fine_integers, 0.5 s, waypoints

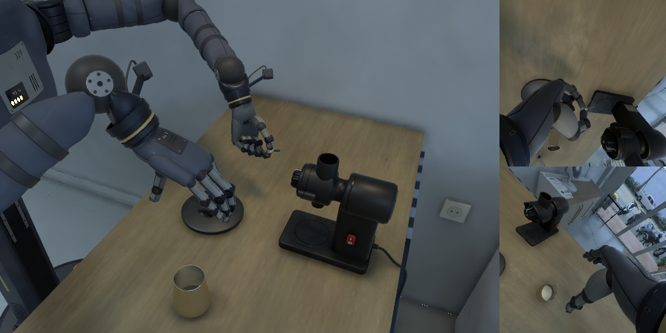R 569 -252 287, 0 0 -100, 100 0 0, 96, tips 15 -12 123, 21 106 124, 4 106 125, -13 107 122, -28 104 102. L 657 87 144, 65 -70 -29, 19 -22 96, 0, tips 18 -35 106, 20 -55 108, 6 -45 63, -10 -43 56, -22 -42 51. Base. Camera 730 -697 717, -12 78 -61, 99 17 1
56879,-25223,28695,22210,22219,-3,9600,1494,-1205,12306,2111,10566,12423,395,10634,12532,-1254,10669,12162,-2815,10436,10223,65654,8714,14413,17719,6909,5251,2,1811,-3497,10623,1958,-5545,10806,632,-4452,6320,-996,-4267,5586,-2184,-4188,5120,0,0,0

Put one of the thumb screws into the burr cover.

56845,-25257,28663,22213,22220,-4,9600,1492,-1200,12307,2112,10562,12425,393,10631,12533,-1256,10666,12164,-2816,10434,10224,70043,2255,16047,15274,4298,4629,47,1904,-4425,10163,2066,-4679,10326,630,-4454,6402,-1014,-4306,5630,-2105,-4108,5123,17,0,-4
